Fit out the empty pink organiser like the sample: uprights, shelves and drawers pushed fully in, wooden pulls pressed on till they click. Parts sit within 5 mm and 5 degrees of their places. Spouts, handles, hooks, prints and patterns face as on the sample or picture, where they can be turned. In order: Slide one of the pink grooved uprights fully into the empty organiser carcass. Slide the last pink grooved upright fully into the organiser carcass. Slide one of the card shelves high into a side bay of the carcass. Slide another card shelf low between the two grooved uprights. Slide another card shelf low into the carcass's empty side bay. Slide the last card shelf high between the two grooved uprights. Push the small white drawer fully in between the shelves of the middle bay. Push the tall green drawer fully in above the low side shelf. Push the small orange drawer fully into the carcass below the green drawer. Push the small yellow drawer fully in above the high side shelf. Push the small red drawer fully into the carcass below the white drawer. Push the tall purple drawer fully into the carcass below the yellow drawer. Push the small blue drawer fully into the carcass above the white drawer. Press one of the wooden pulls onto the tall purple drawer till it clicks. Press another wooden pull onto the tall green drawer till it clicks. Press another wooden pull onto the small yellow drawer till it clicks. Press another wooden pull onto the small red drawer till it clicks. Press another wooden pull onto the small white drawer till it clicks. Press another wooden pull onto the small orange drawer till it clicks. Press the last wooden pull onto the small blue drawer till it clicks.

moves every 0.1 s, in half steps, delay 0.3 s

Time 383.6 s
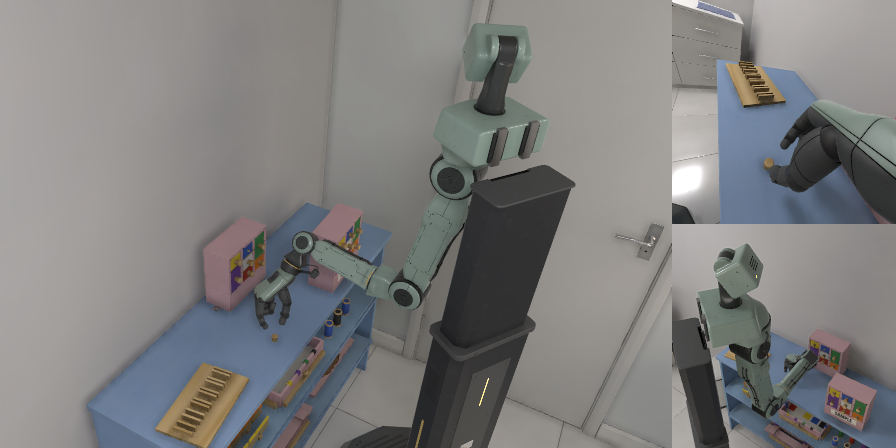C534 R476827588510597476407500462018t520530648i520582650m508552589r487549579e572775577

R503528492
R503518496
R500510498
hold
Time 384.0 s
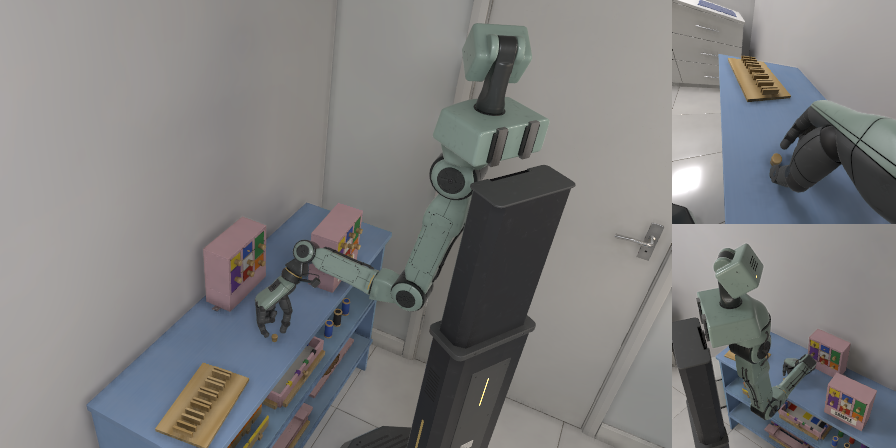C534 R477834586510597476408500462018t520530648i520582650m508552589r487549579e574775576

R500502500
hold
hold
Ri500499500
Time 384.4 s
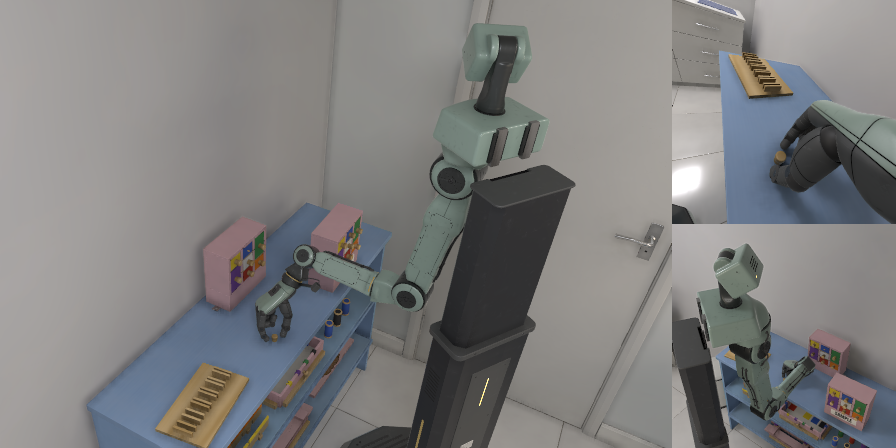C534 R478836586510597476408500462018t520530648i520582650m508552589r487549579e574775576

Rt500504500i500495500
Rt500507500i501492500
Rt500510500i501490500
Rt500502500i500497499
Rt500506499i500493498m500501498r500500498
Rt500501500i500497500m500501500r500499500
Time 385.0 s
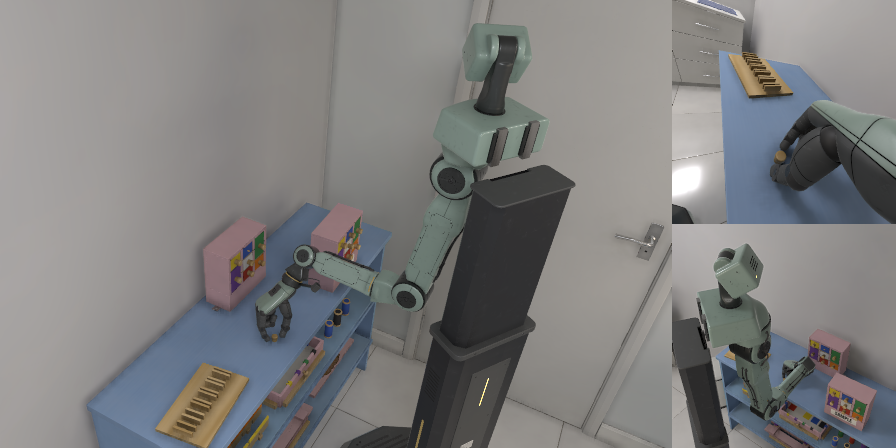C534 R478836586509597476408500462008t520536648i521575650m508552589r487549579e574775576

Rt500507499i501492499m500500498r500500498
Rt501512496i502488496m500500496r500500496
Rt501513496i502486495r500500496
Rt501515496i502486496m500500496r500500497
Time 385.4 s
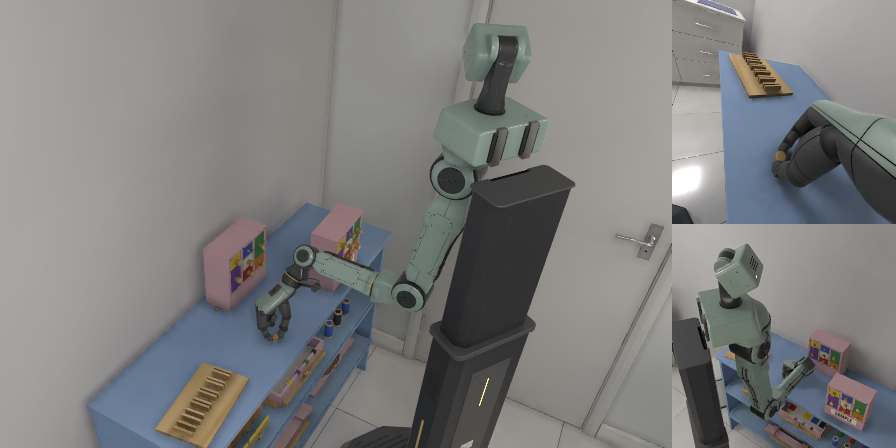C534 R478836586509597476408500462006t520538648i521572650m508553588r487548579e574775576

Ri502486496m500500496r500500497
Rr500501497
Rt502514496m500500496r500501497
Rt502513496m500500496r500501497
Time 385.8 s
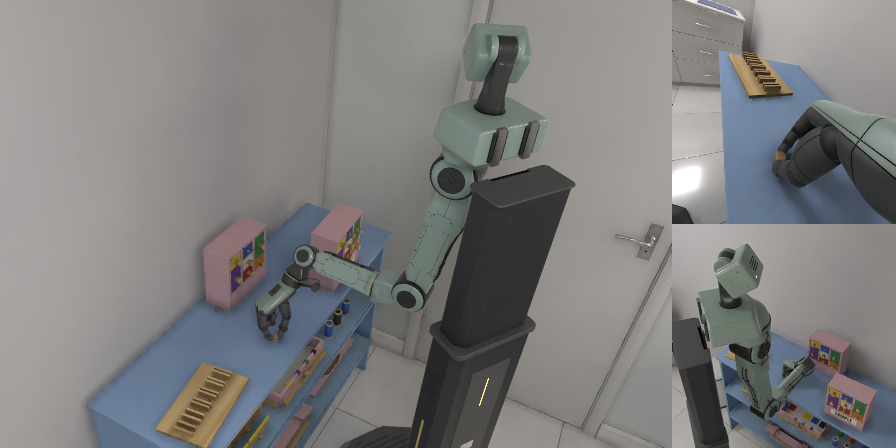C534 R478836586509597476408500462003t519539648i521571650m508553584r487548574e574775576

Rt502512497i502487496r500501497
R500494500m500501497r500501497
R500486500502498500500i502488496r500501498
R499472504506496503500t502511497i502489496m500501498r500502499
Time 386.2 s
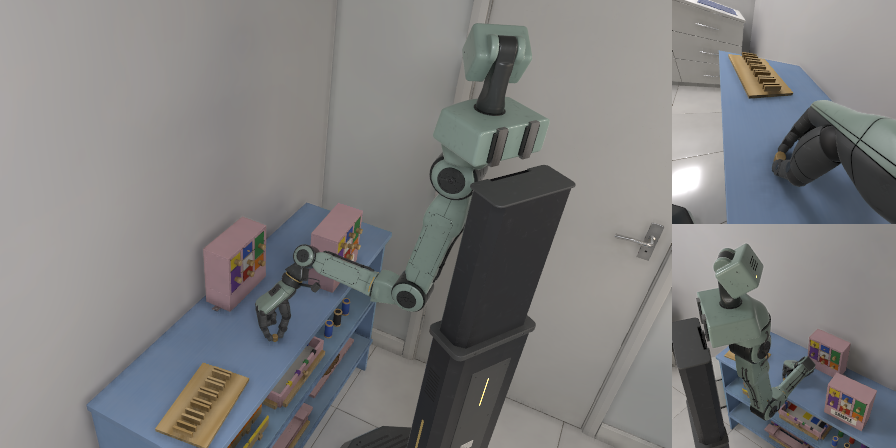C534 R478836586509597476408500462003t519539648i521571650m509553579r486550570e574775576

R499460510511492506500
R495460518519488511500t501510497i501490497
R495466523524484514500t501511497
R494472525526482514500t501512496i502489496
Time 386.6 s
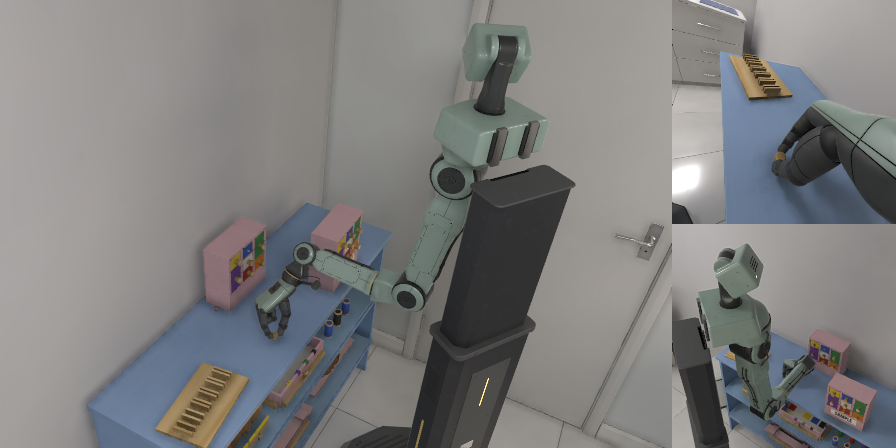C534 R477830587508598481409499459004t520539649i522571650m509554576r486552568e575775576

R492474525526482514500
R492476525528482516500
R492478525528482516500t502513497i502487496
R494478525526482514500t502514496i502486495
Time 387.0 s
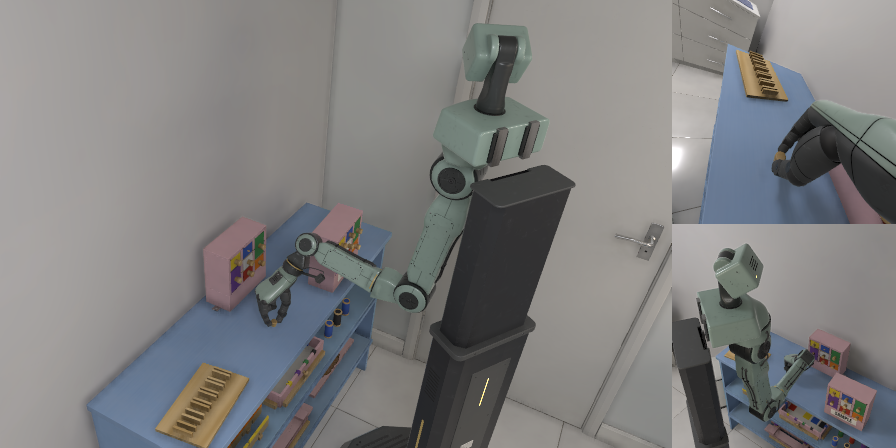C534 R476825593500600498414499449004t520539648i521571650m509554576r486552568e576775575

R494480525528482514500
R494480525528482516500
R494480525528482514500
R494480525526482514500
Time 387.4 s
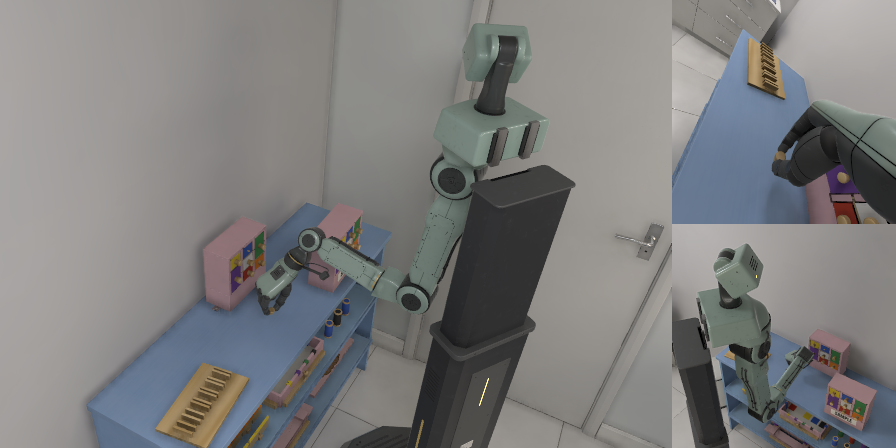C534 R474819600487597518422501437004t520539648i521571650m509554576r486552568e578775574

R494480525526482514500
R494480525528484514500
R494480525528484516500
R494482525528482516500
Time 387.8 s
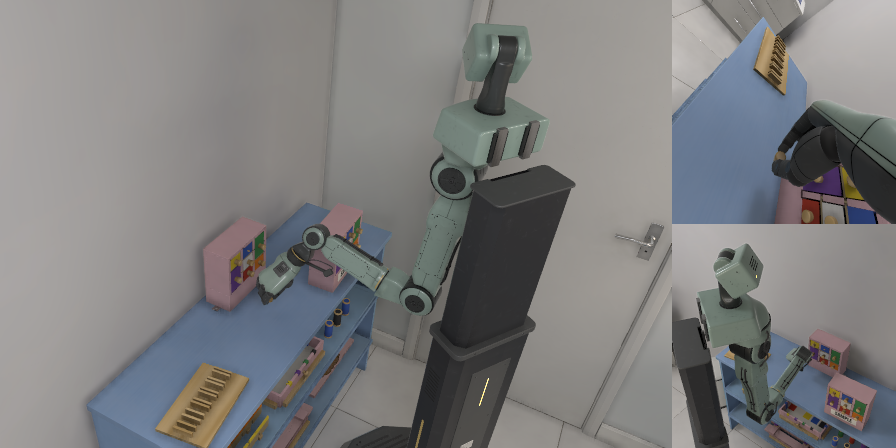C534 R472815606472590535431507428004t520539648i521571650m509554576r486552568e580776573

R494482527528482514500
R494480527528484514500
R494480527528484514500
R494482525528484514500
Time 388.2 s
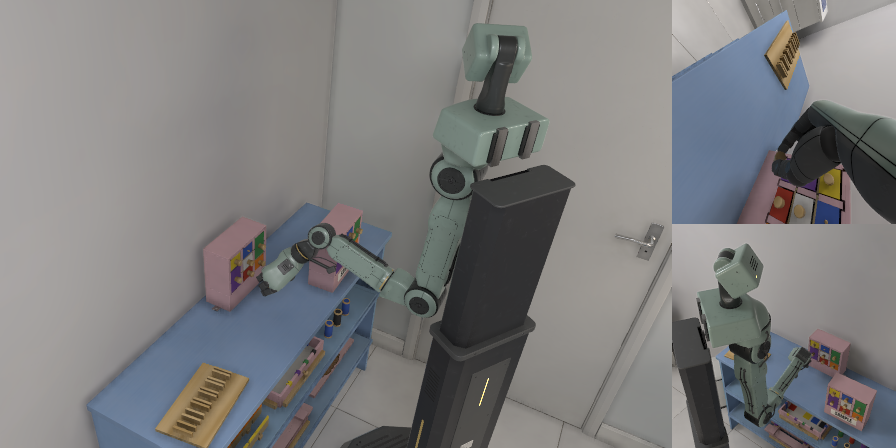C534 R470810612457576548440516421004t520539648i521571650m509554576r486552568e583776571

R494482527528484514500
R492480527528482514500
R492480527528482514500
R492482529528484514500
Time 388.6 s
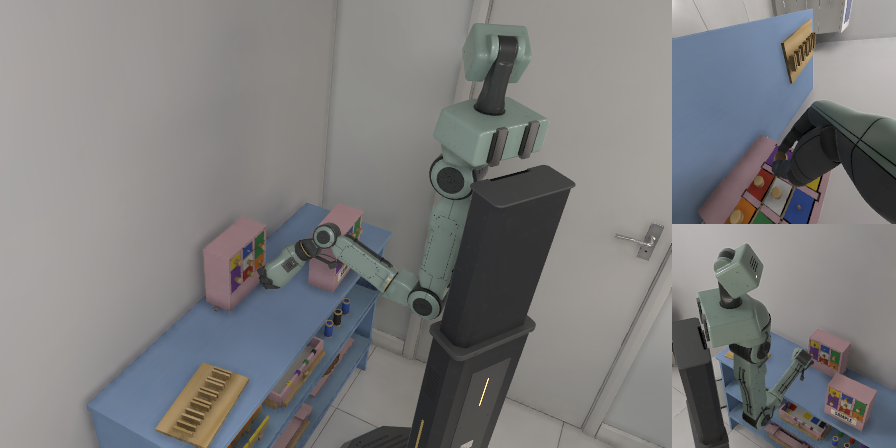C534 R468805619443559557448527419004t520539648i521571650m509554576r486552568e586776570

R490482529528484514500
R486482530528484514500
R484484530526486514500
R484488524519490511500
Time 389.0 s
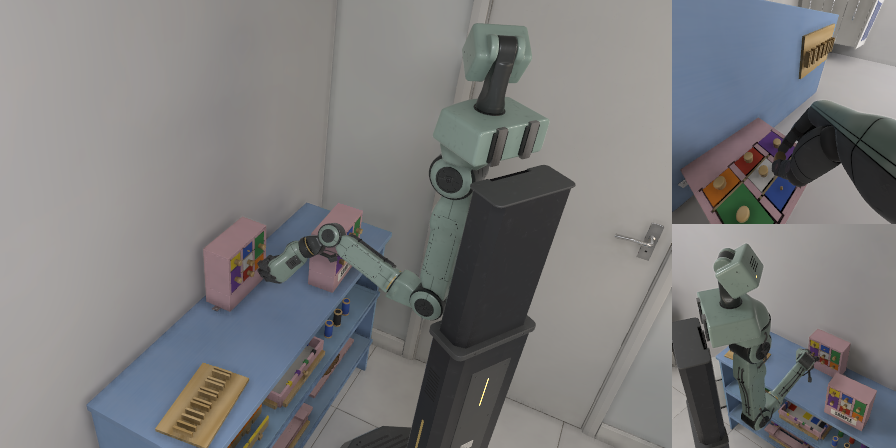C534 R465799625430540559455540420004t520539648i521571650m509554576r486552568e587776569

R488494516511494506500
R493496509506498503500
hold
hold
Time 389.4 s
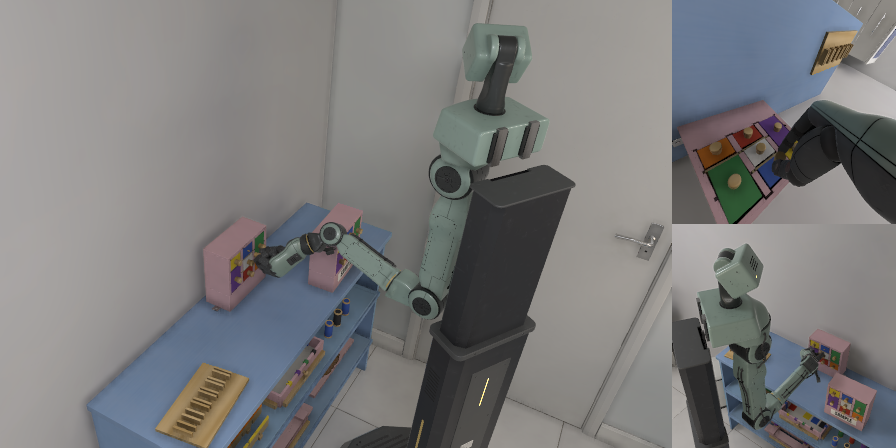C534 R461796631421524557459549423004t520539648i521571650m509554576r486552568e585776571

hold
hold
R498500502
R493500503500498500500
R489500505
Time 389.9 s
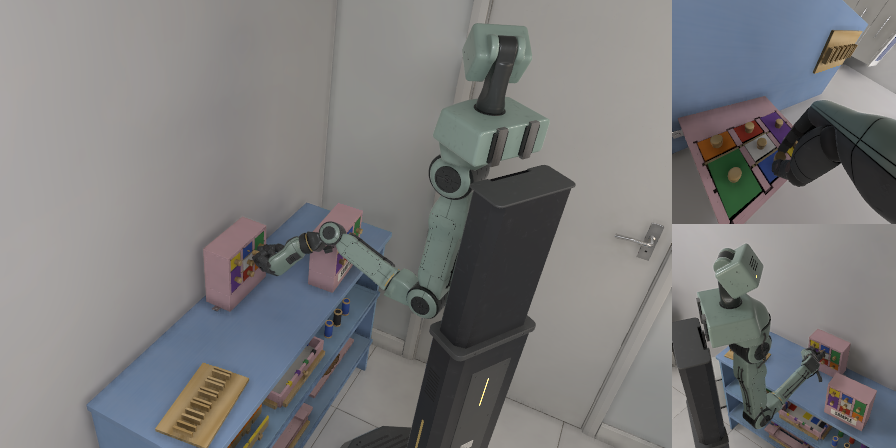C534 R461795632421522557459550424004t520539648i521571650m509554576r486552568e585776571

R489502505
R492502503
R493500503
R493498503
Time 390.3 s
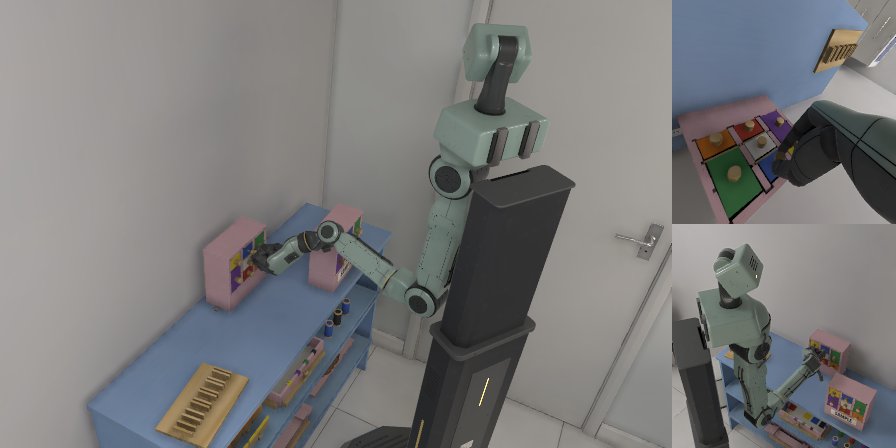C534 R459796632420522556460550423004t520539648i521571650m509554576r486552568e583776572

R493500503
R493500503
R493500503
R493500503
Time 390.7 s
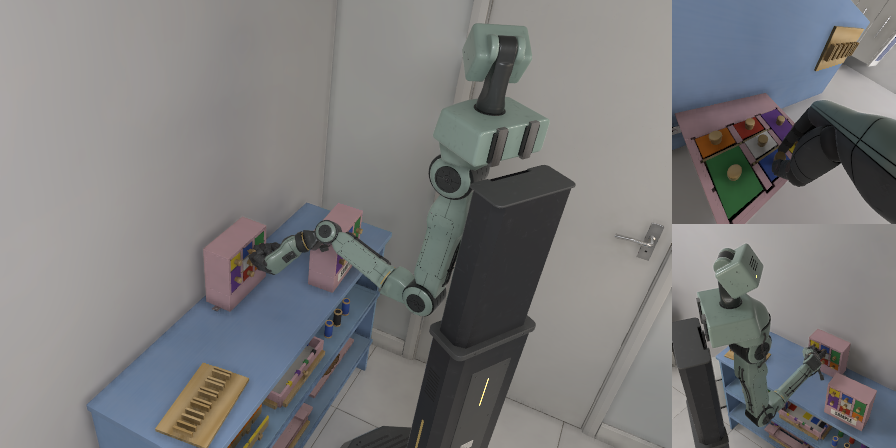C534 R457796633420522556460550423004t520539648i521571650m509554576r486552568e582776573

R493500503
hold
hold
Rt502510497i502490497
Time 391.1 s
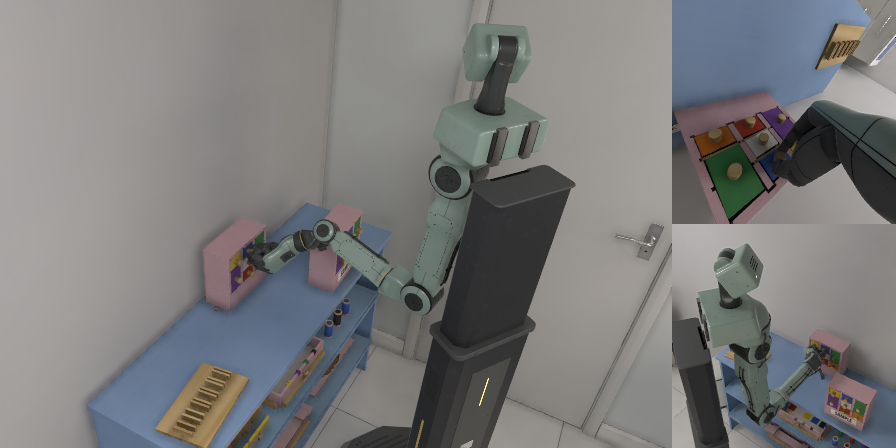C534 R456796634420522556460550423004t520539648i521571650m509554576r486552568e580776574

Rt500503499i500497499
Rt500499500i500501500
hold
Rt500499500i500501500
Rt500499500
Rt500497500i499503500
Rt500492500i499509500m500500502r500498504
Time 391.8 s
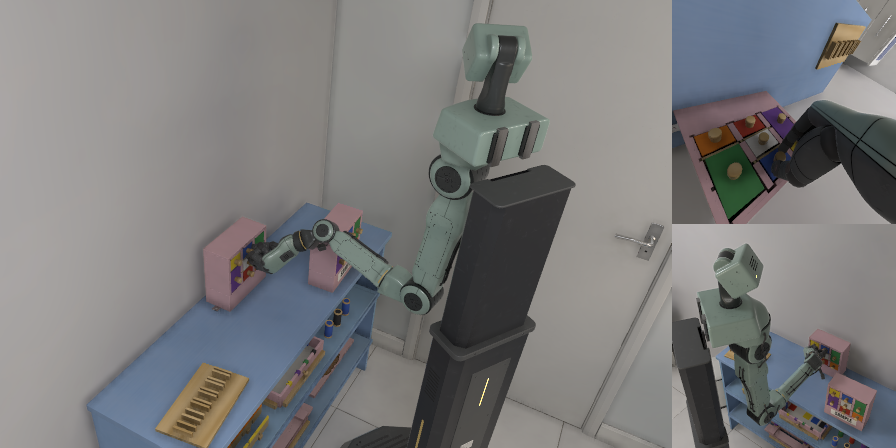C534 R456796634420522556460550423007t520537648i521573650m509554576r486552568e580776574

Rt500490500i498512500m500498509r500497507
Rm500499506r500497508
Rm499499509r500499506
Rm499500506r500500505
Rm499500506r500500503
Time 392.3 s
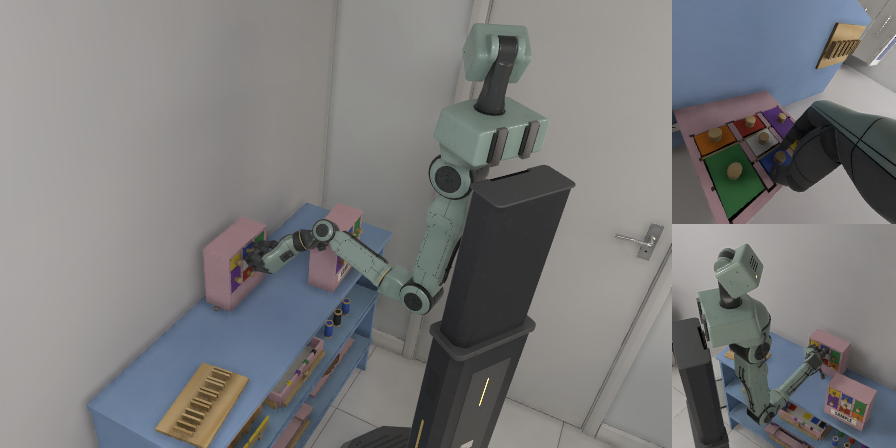C534 R456796634420522556460550423021t520528648i520584650m509552582r487549574e580775574

hold
hold
Rr500500501
R502500500
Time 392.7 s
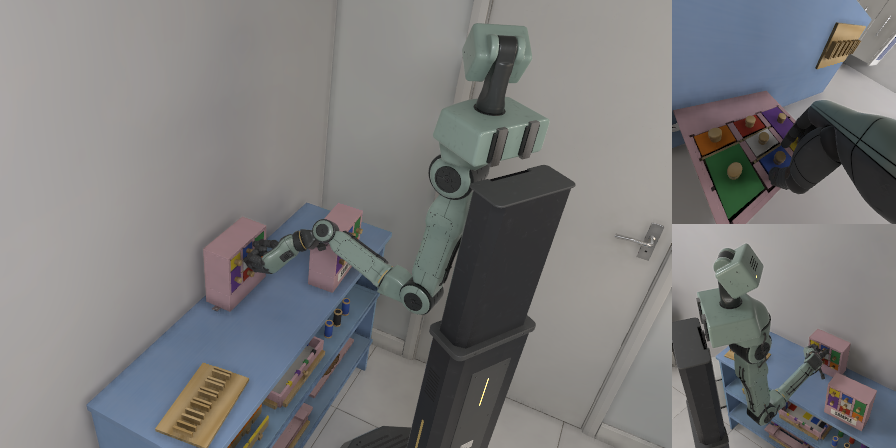C534 R456796634420522556460550423024t519526648i519586650m508552589r487549579e580776574

R511500495
R522496487
R540486477
R552474473
R556458474
R552444475
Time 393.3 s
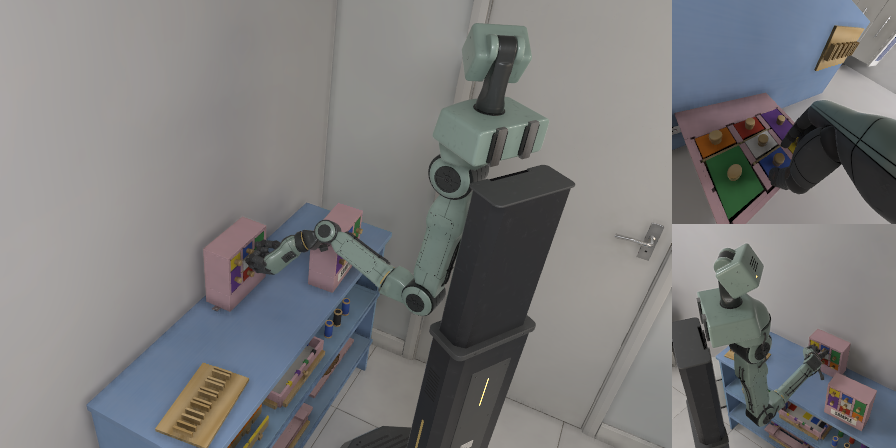C534 R459795632420522556460550423024t519526648i519586650m508552589r487549580e585776571

R546442476
R541448480
R530462486
R517476492
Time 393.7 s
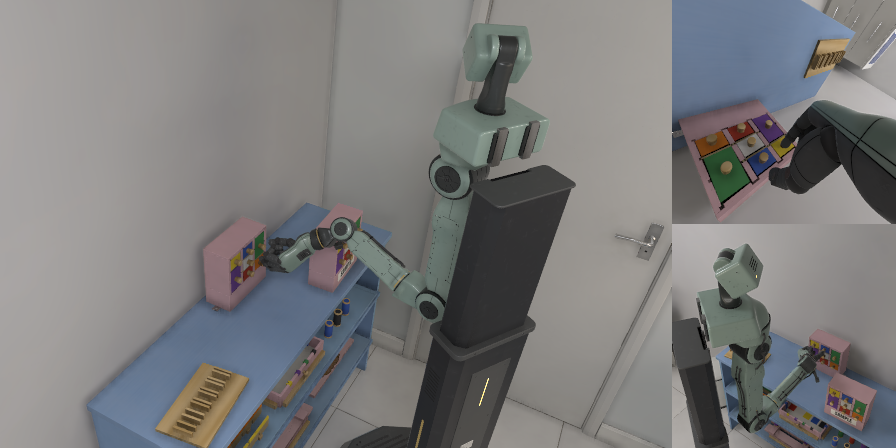C534 R471785626420522556460550423024t520526648i519586650m508552589r487549580e593775565

R507490497
hold
hold
hold
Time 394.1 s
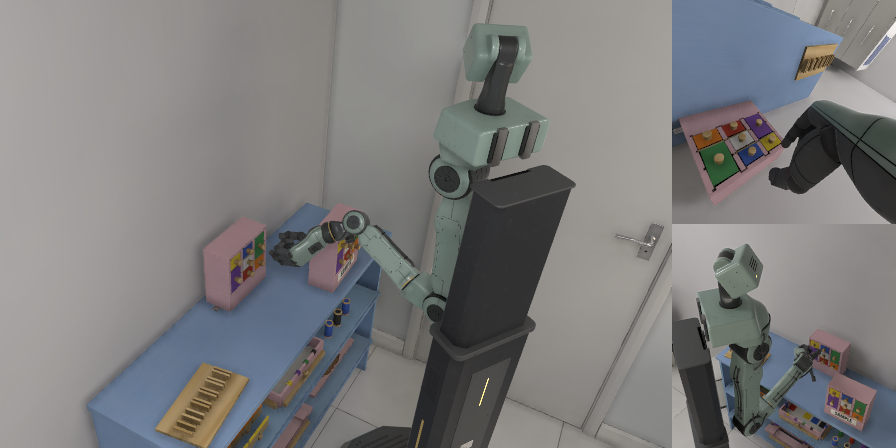C534 R477778623420522556460550423024t519526648i519586650m508552589r487549580e595775563

hold
hold
hold
hold
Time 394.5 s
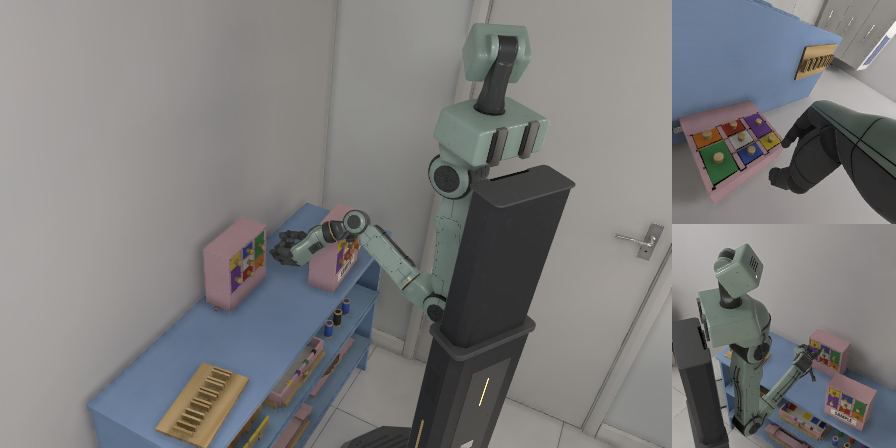C534 R477778623420522556460550423024t520526648i519586650m508552589r487549580e595775562

hold
hold
hold
hold
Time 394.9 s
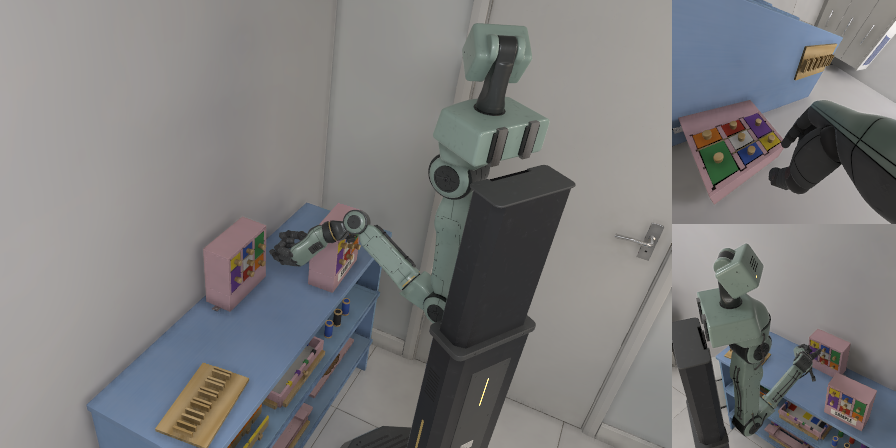C534 R477778623420522556460550423024t520526648i519586650m508552589r487549580e595775562

hold
hold
hold
hold
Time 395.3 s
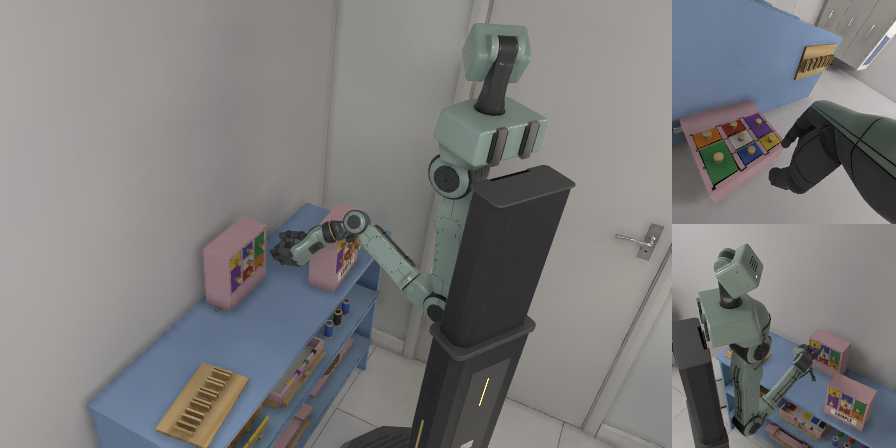C534 R477778623420522556460550423024t520526648i519586650m508552589r487549580e595775562

done
